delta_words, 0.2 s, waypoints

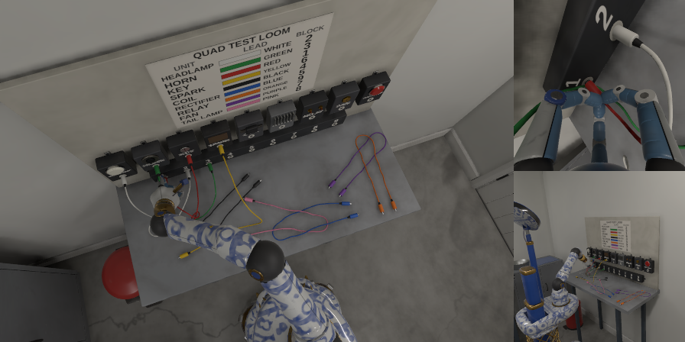R -317 1162 337, -21 73 65, 23 69 -69, 0, tips 0 -4 129, 8 6 133, -9 5 134. Base. Camera 1225, 0 95 32, 100 0 0

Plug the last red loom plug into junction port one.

R left 1 away 8 tipaway 0 open 15t500513489i475485475m526485474 B500500500
